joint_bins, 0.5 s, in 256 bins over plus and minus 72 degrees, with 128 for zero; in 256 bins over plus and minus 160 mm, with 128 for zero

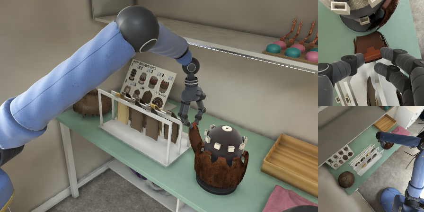R joints -12 132 -16 91 -70 34 -33, 526 -863 241, -15 -14 -98, -61 79 -2, 20, tips 0 -22 176, 15 24 178, -15 17 176. Torso joints 508. Base. Camera -482 -799 850, 88 9 -47, 12 -99 5

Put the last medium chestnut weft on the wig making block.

127 129 122 126 128 123 123 8 128 128 128 128 128 128 128 128 128 128 128 128 128
